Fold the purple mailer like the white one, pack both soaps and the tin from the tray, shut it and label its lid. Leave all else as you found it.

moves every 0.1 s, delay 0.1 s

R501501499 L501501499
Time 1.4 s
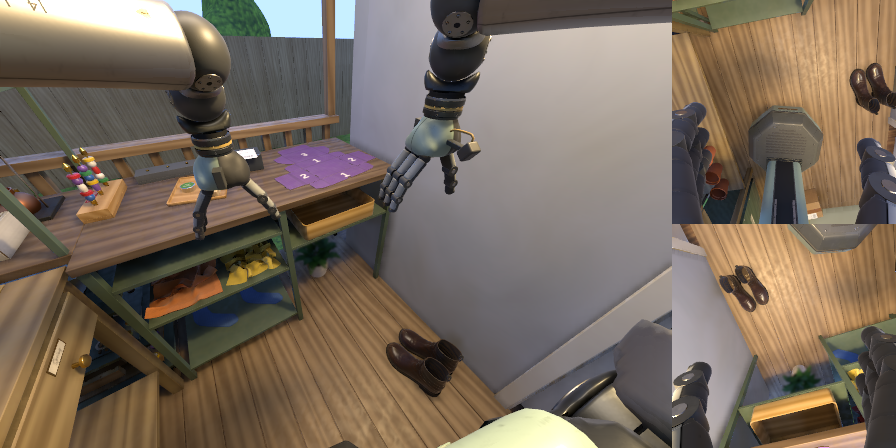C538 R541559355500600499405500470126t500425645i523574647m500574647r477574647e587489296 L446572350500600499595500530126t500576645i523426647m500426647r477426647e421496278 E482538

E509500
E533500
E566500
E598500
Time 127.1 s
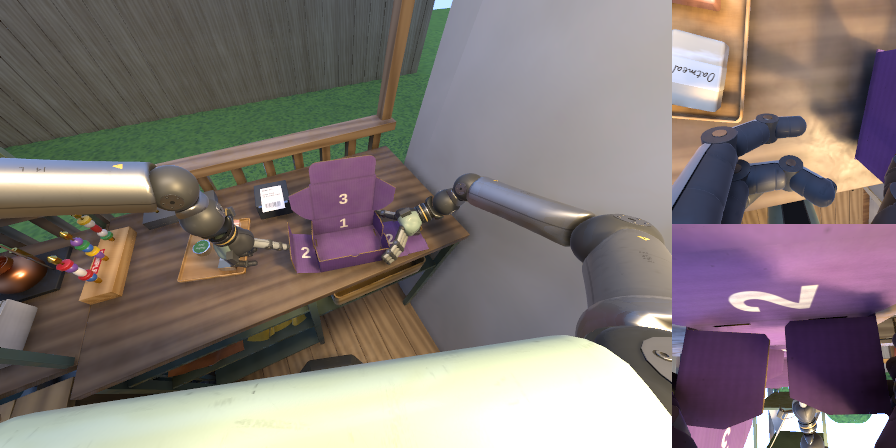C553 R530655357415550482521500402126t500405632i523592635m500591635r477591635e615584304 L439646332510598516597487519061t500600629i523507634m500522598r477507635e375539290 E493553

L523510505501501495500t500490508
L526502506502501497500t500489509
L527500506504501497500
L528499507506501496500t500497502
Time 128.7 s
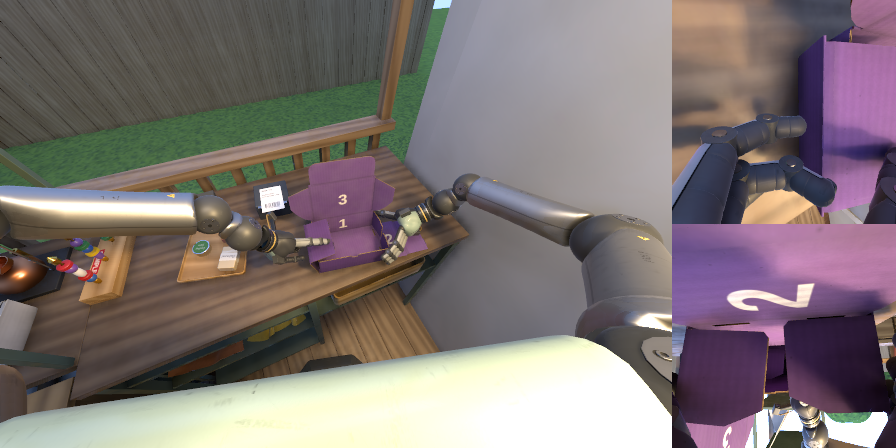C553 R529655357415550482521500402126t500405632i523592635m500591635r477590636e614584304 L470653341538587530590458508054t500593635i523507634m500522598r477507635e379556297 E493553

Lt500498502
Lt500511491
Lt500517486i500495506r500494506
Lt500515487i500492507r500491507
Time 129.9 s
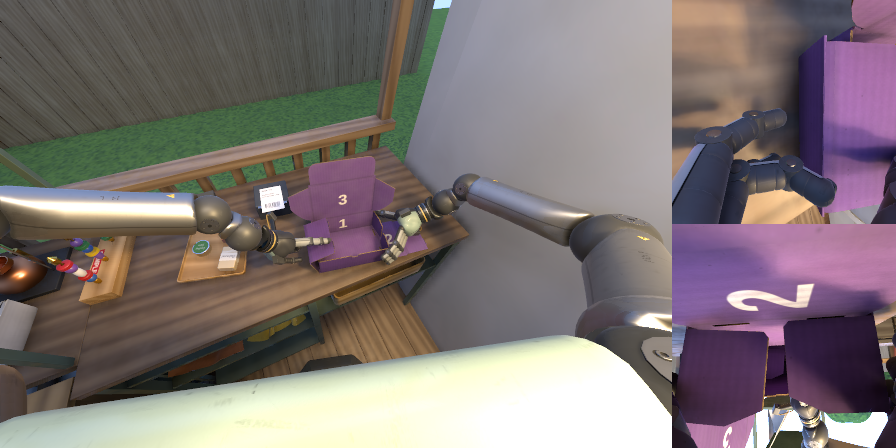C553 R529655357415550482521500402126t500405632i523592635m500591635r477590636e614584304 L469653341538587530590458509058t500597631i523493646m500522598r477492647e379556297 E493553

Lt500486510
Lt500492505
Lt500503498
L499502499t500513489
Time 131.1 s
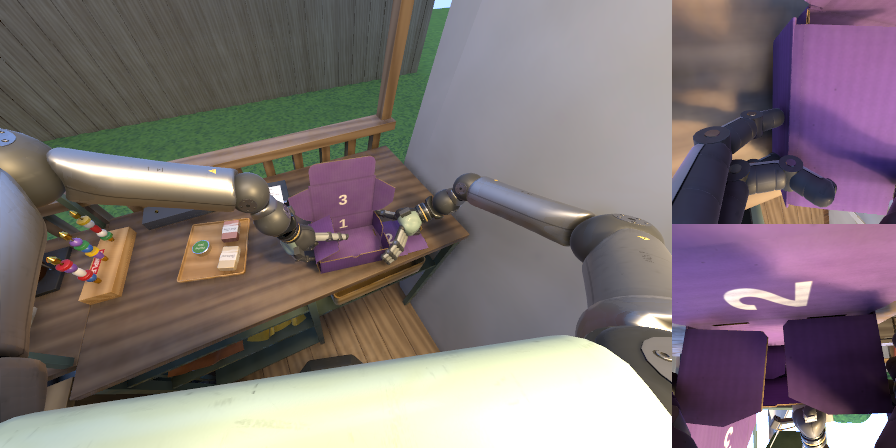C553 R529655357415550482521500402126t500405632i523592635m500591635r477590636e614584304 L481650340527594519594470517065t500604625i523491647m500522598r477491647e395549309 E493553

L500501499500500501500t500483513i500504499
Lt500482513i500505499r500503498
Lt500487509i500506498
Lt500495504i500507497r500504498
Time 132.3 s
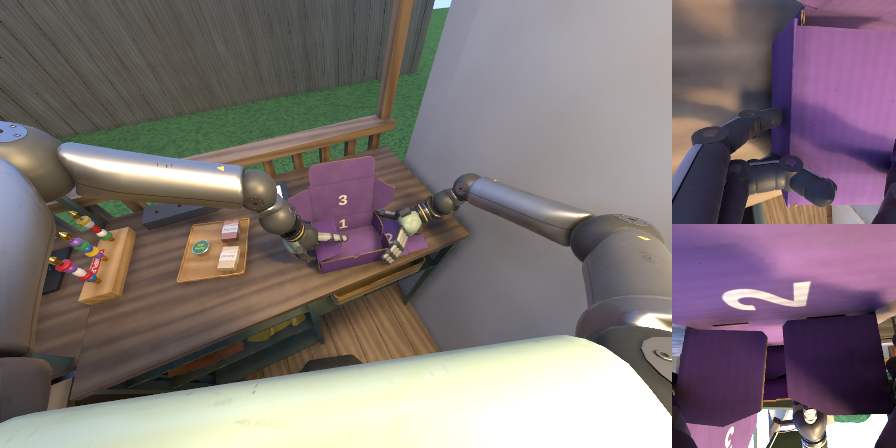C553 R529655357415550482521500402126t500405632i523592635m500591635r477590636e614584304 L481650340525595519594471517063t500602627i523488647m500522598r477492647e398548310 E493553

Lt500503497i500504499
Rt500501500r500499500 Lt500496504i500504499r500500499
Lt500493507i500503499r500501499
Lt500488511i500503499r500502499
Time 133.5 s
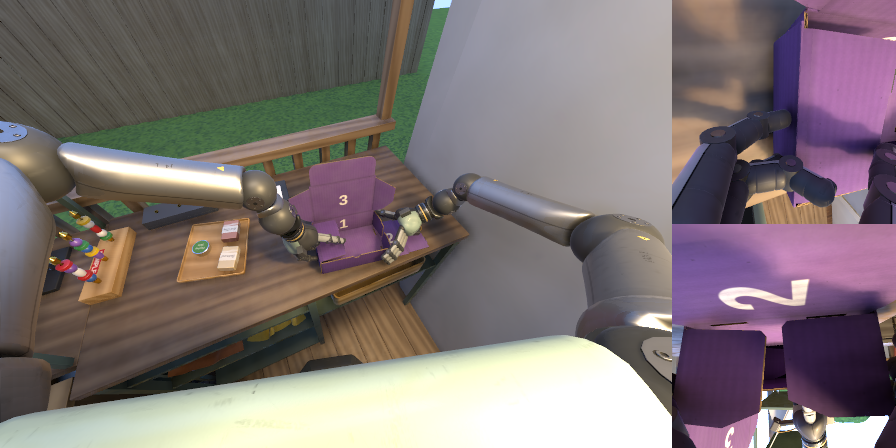C553 R529655357415550482521500402126t500405631i523592635m500591635r477591635e614584304 L481650340525595519594471517052t500591637i523497645m500522598r477496646e398548310 E493553

Rt500498499i500501500m500501499r500502499 Lt500512490i500489504
Rt500501501i500498501m500497501r500499501 Lt500511490i500485505
Rt500502502i500497502m500496502r500498502 Lt500508493i500486504
Rm500497502r500497502 Lt500501499i500497501
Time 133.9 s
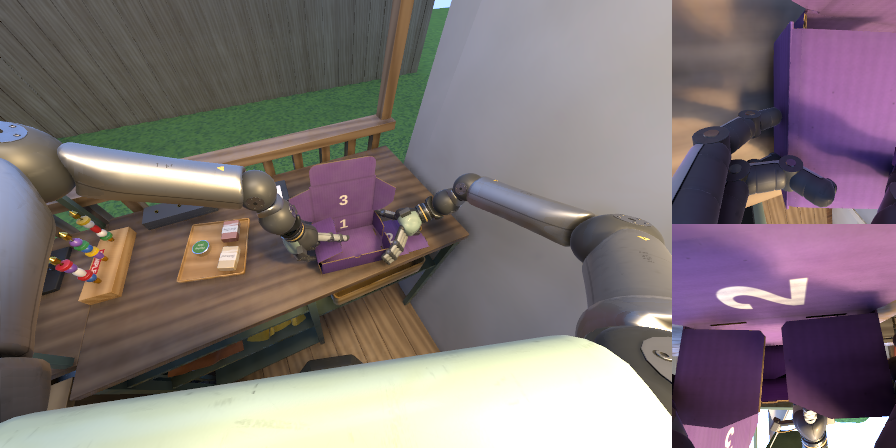C553 R529655357415550482521500402126t500404631i523591635m500590636r477591635e614584304 L481650340526595519594471517064t500603626i523486649m500522598r477492647e398548310 E493553

Rt500503502i500498501 Lt500495505i500505498r500500499
Rt500503502i500498501m500498501r500497501 Lt500490508i500509497r500501498
Rm500498501 Lt500488511
Lt500487511i500505499r500503498
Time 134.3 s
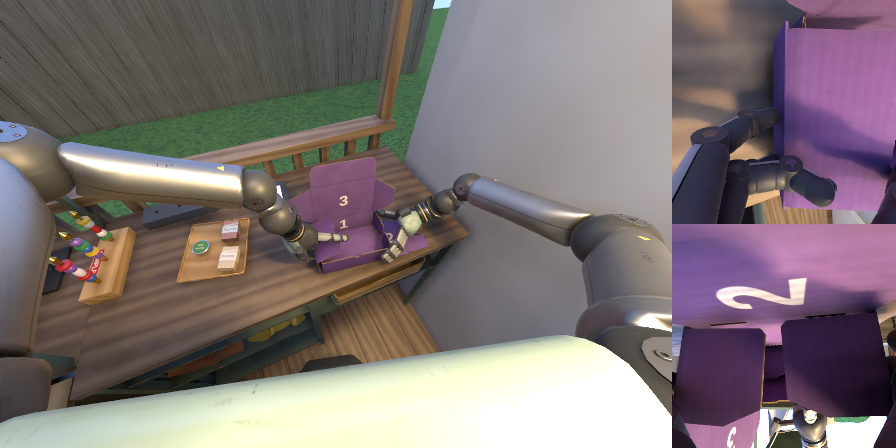C553 R529655357415550482521500402126t500406632i523588637m500588637r477589637e614584304 L481650340525595519594471517061t500600629i523488648m500522598r477490647e398548310 E493553

Rt500501501m500500501r500501500 Lt500488509i500508497r500504498
Li500511496r500506499
Lt500497502i500514494r500507499
Rt500499500i500501500 Lt500505496i500514494r500507501
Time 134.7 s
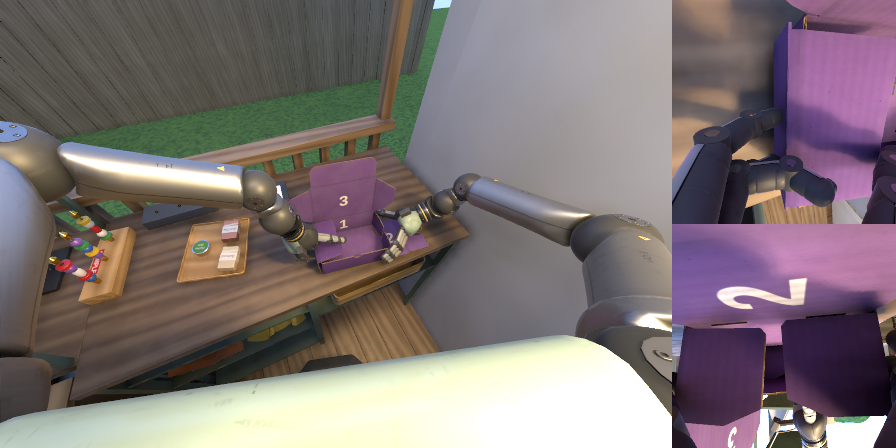C553 R529655357415550482521500402126t500406632i523588637m500588638r477590636e614584304 L481650340525595519594471517053t500592636i523491647m500522598r477493646e398548310 E493553

Rr500499501 Lt500508494i500499500r500498501
Lt500512490i500491503
Rr500499500 Lt500512489i500486505
Lt500510490i500485504
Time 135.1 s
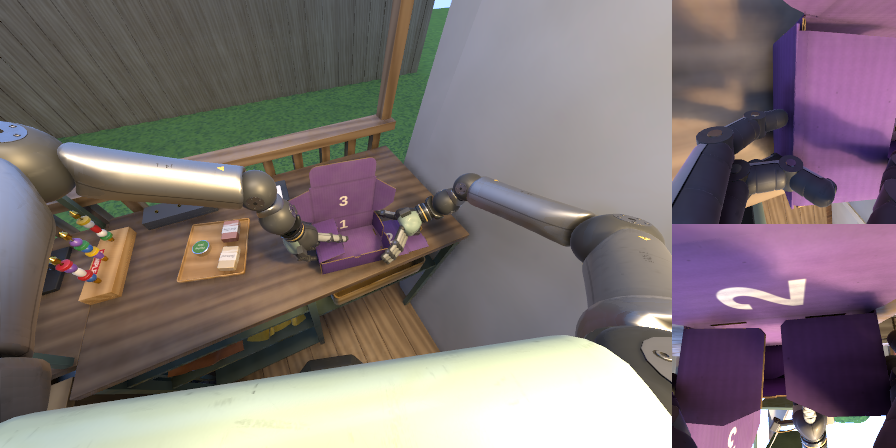C553 R529655357415550482521500402126t500404631i523589637m500588638r477590637e614584304 L481650340526595519594471517061t500600630i523492646m500522598r477493647e398548310 E493553

Rt500501500 Lt500505494i500495502
Rr500501500 Lt500499501i500504499
Lt500493507i500508498
Rr500499501 Lt500486513i500507498r500501499
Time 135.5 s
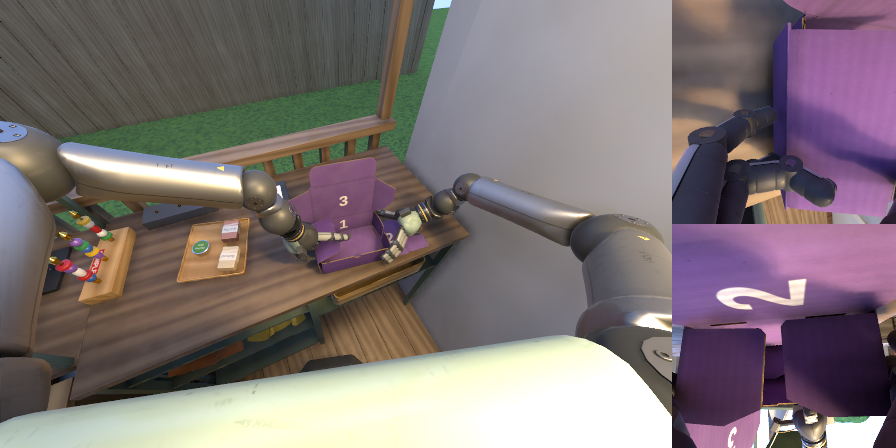C553 R529655357415550482521500402126t500405631i523589637m500588638r477590636e614584304 L481650340525595519594471517067t500606624i523486649m500522598r477491647e398548310 E493553

R498500500500498500500 L500501499500499500500t500484514r500502499
R498500500500496500500 L500501499500498500500t500481514i500506497r500503498
R497501500501495500500m500500499 Lt500482512i500509496r500505498
R497501499500495500500 L501501499501498500500t500489508i500513494r500506498
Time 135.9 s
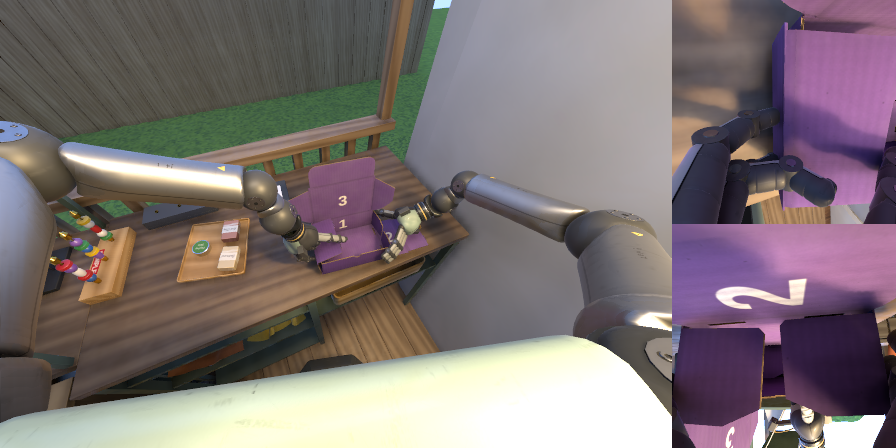C553 R529655357416550479525500403126t500405631i523589637m500588638r477589637e612584306 L481650340525595519594471519053t500593635i523489648m500522598r477491647e399548311 E493553

R497500499500495500500m500501500 L501501499501498500500t500499500i500514493r500507498
R497500499500496500500 L501501498t500511492i500512495r500504500
R497500499501497500500 L501500499500499500500
Rt500503503i500503498m500504497r500504498 Lt500514489i500494503r500494502
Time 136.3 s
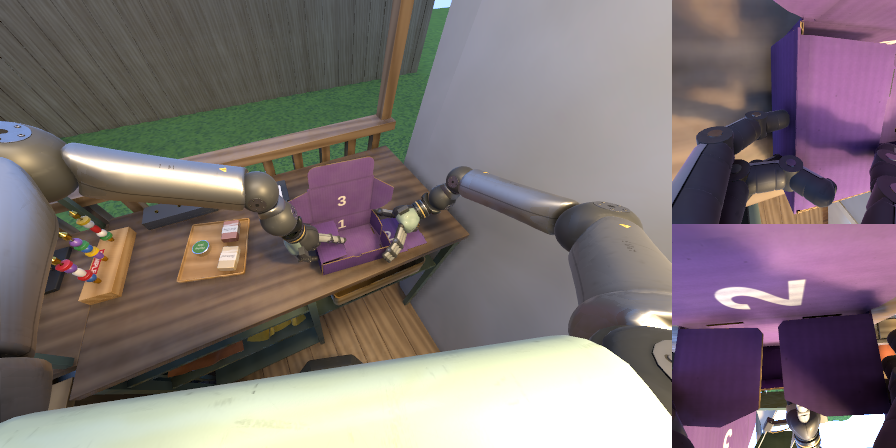C553 R529655357417550474530500405126t500403630i523589637m500589638r477589637e609583309 L481650339524595520594472521052t500591636i523496644m500522598r477496645e399548311 E493553

Ri500503497r500504497 Lt500513489i500490505r500490503
Rt500504504 Lt500511489i500488505r500488502
Rt500504504 Lt500506493i500491503r500490501
Rt500504503 Lt500499501i500498500r500498499
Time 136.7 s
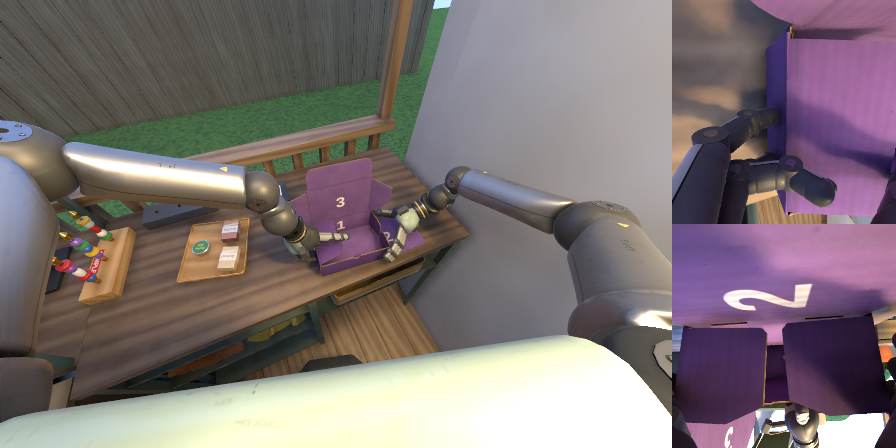C553 R528655357417550474531500405126t500405632i523592635m500592635r477592635e608583310 L482650340524595520593472521066t500605625i523485649m500522598r477486648e399548311 E493553

Lt500495505i500505498r500505499
R499501498 Lt500494506r500507499
Lt500487511r500509499
Lt500483514r500512498
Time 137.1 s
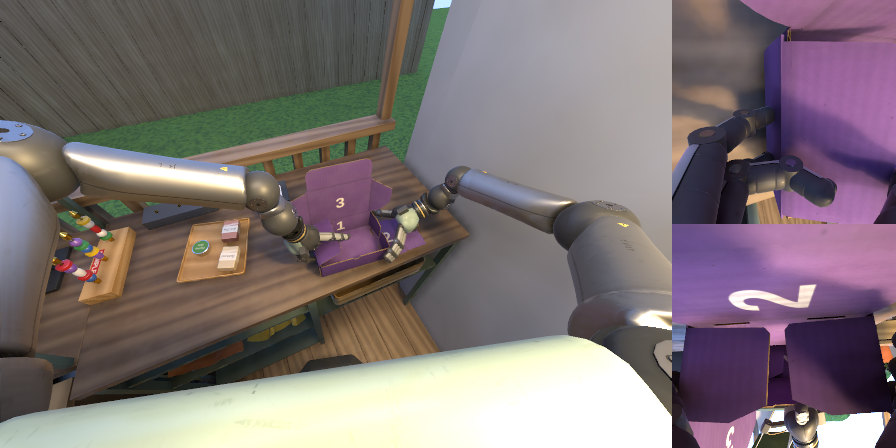C553 R528655357417550474531500405126t500407633i523591635m500593635r477593634e608582310 L482650340524595520593472521063t500603627i523484649m500522598r477486648e400548311 E493553

Rt500501501 Lt500483513r500512497
Lt500483512
Lt500492506
Rt500501501r500499501 Lt500504497
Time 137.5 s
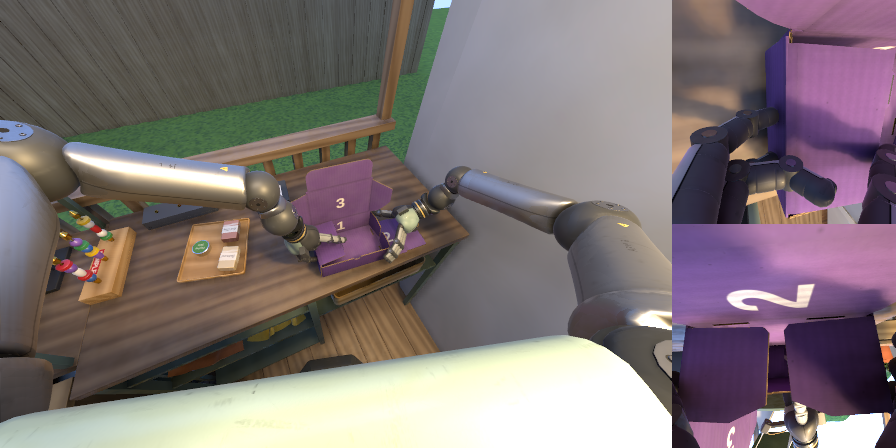C553 R528655357417550474531501405126t500406633i523591635m500593635r477593634e609582310 L482650340524595520594472521049t500588639i523487649m500522598r477490648e400548311 E493553

Rt500501501
Rt500501500 Lt500498501
Lt500491505i500502499
Lt500490506i500502499
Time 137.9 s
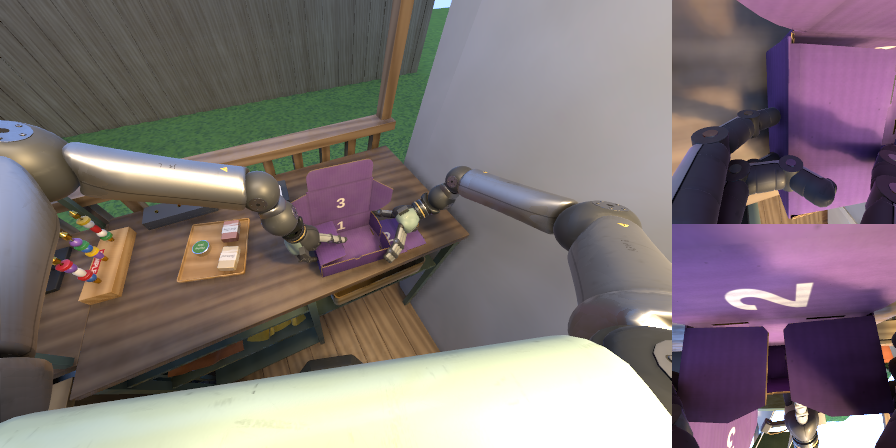C553 R528655357417550474531500405126t500406633i523591635m500593635r477593634e609582310 L482650340524595520594472521051t500591637i523488648m500522598r477491648e400548311 E493553

Lt500472513
Lt500468512
Rr500499500 Lt500466511i500502499
Lt500464507i500503499
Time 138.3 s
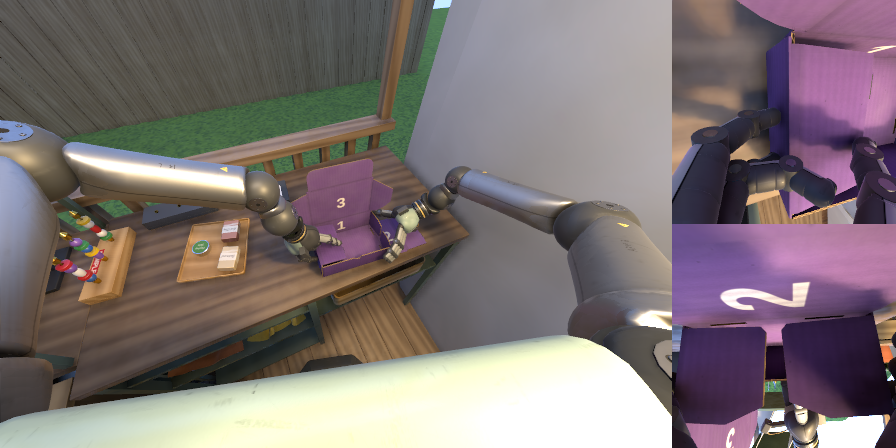C553 R528655357417550474531500405126t500406632i523591635m500593635r477593635e609583310 L482650340524595520594472521028t500567648i523488648m500522598r477492648e400548311 E493553

Lt500463502
Rr500501500 Lt500463499
Lt500463495
Lt500464491
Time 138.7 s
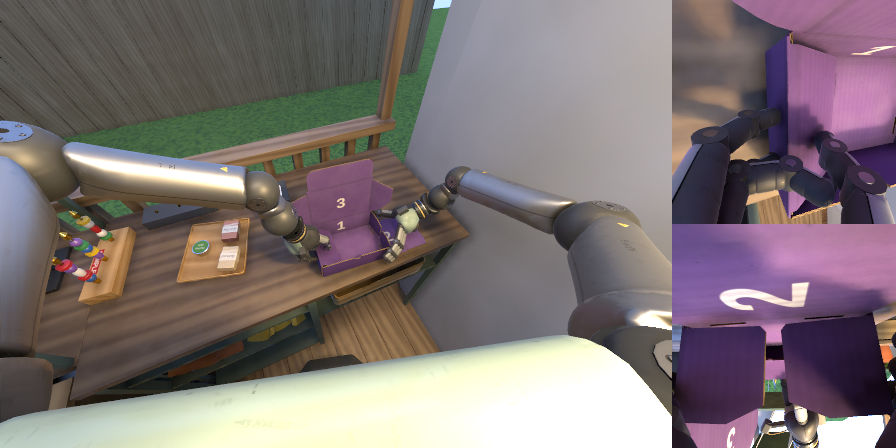C553 R528655357417550474531500405126t500406632i523591635m500593635r477592634e609583310 L482650340524595520594471521000t500534653i523488648m500522598r477491648e399548311 E493553

hold
hold
Lt500486492
Rt500501502 Lt500484491
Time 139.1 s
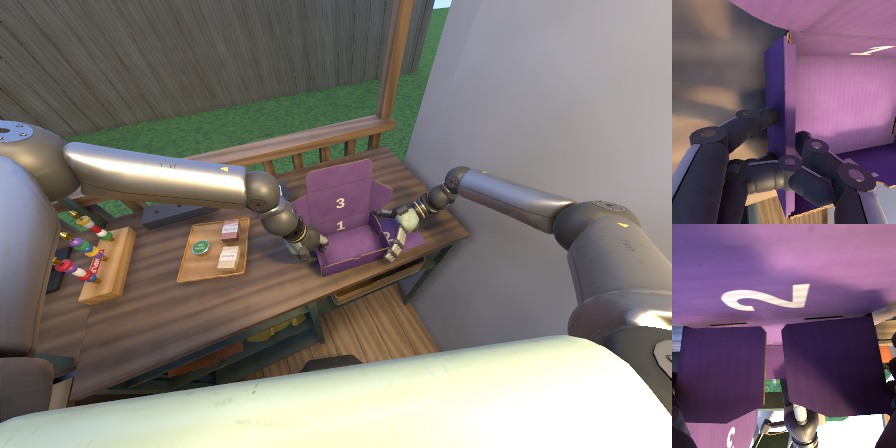C553 R528655357417550473531500405126t500406632i523591635m500593635r477593634e608583310 L482650340524595520594472521000t500517649i523487648m500521598r477489648e400548311 E493553

Lt500481489
L499500499t500476486
Lt500472483
Rt500502501 Lt500471482r500511496
Rr500499500
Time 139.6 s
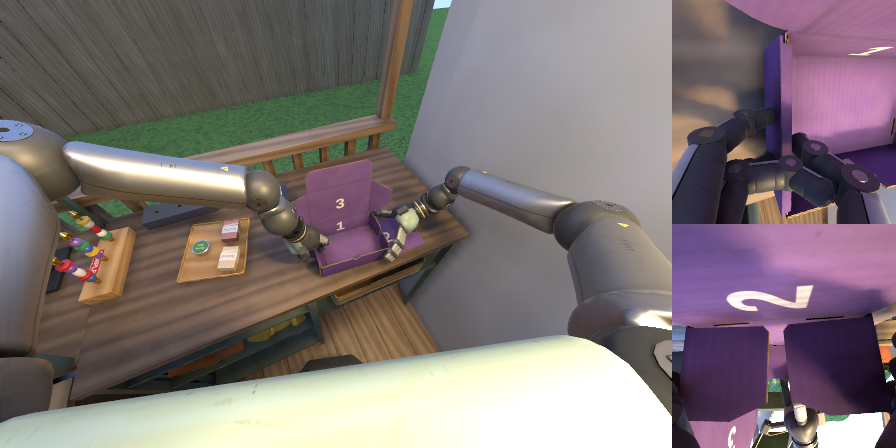C553 R528655357417550473531501405126t500406633i523591635m500593635r477593634e608582310 L482650340524595520594472521000t500513645i523484649m500521598r477486649e400548311 E493553

Rt500502500
Rt500500499 L500502497500499501500
Rt500499499 L501502495498498506500
Rt500498499 L501503493496497510500
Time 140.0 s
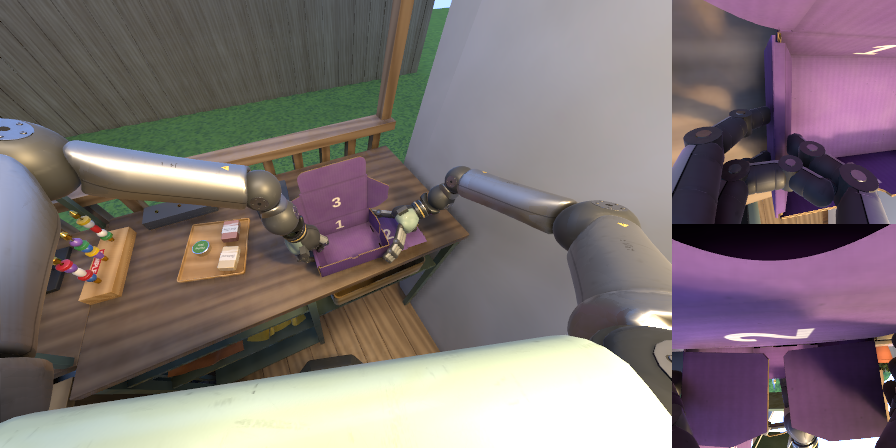C553 R528655357418550473531500405126t500408634i523591635m500593635r477592635e609582310 L482650340523595520594473522000t500509643i523481649m500521598r477484649e401548312 E493553

L502503492496496512500
L502503492497495512500
L501503492497495512500
L500503493497496510500
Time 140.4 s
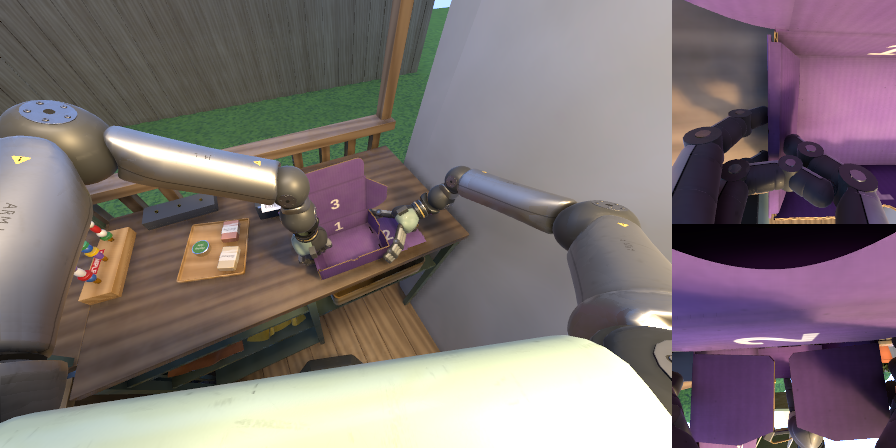C553 R528655357418550473531500405126t500406633i523591635m500593635r477592635e608582310 L482650337505599516596491528000t500507642i523480650m500521597r477483650e414545316 E493553

hold
hold
L498503498500500500500
L498503498
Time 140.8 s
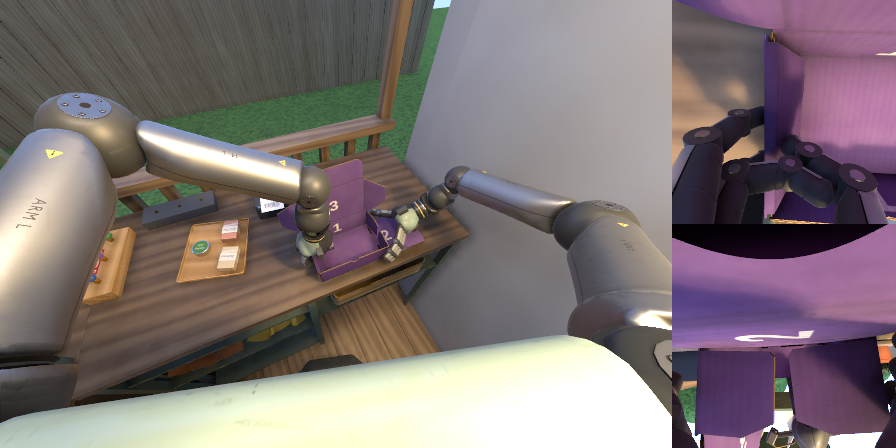C553 R528655357418550473531500405126t500406633i523591635m500593635r477592635e608582310 L482650336496599513595500531000t500506641i523479650m500521597r477482650e422544318 E493553

L498503498500499501500
L498504499499497503500
L499504499498496504500
L499504499498495505500
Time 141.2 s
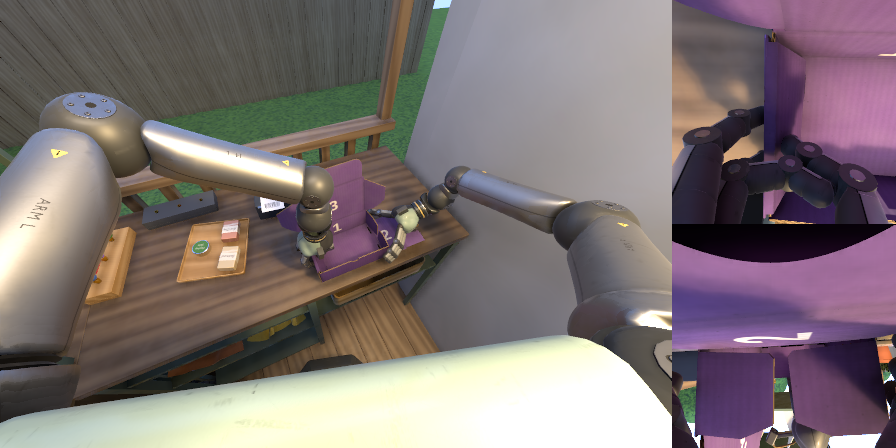C553 R528655357418550473531500405126t500406633i523591635m500593635r477592635e608582310 L482650336493599512594503533000t500506641i523479650m500521597r477482650e424544318 E493553

L498504498498496504500
L498504498499498502500
hold
hold
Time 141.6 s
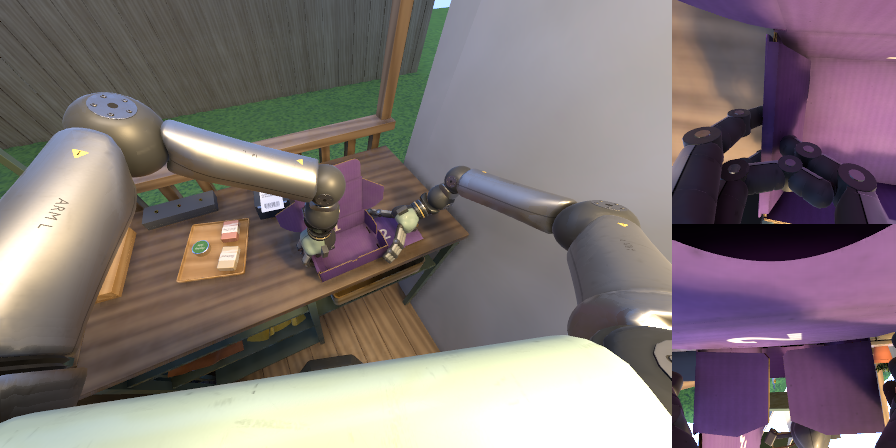C553 R528655357418550473531500405126t500406633i523591635m500593635r477592635e608582310 L482650336487599509592509537000t500505640i523479650m500521597r477481650e429544319 E493553

Lt500490495i500515495r500513495
Lt500486492i500517494r500515495
hold
Li500516495r500514495
